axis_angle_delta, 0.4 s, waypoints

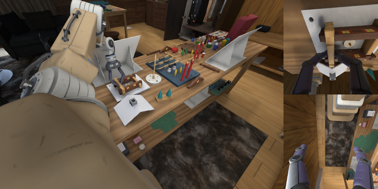R 367 -177 305, 0 0 -100, 0 100 0, 126, tips 0 -74 146, 0 74 147. L 273 619 72, -2 -34 -94, 100 -5 0, 12, tips 0 15 145, 0 -13 146. Base. Head 55 45. Camera 73 69 537, 40 58 -71, 82 -57 0

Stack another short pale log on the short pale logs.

right rotation: 0.97 0.23 -0.12 0.1
left position: 0.0 0.0 -0.5; gripper: 0.0; thumb: 0.0 -1.4 -0.6; index: 0.0 2.1 -1.0
base: -0.1 0.0 0.0
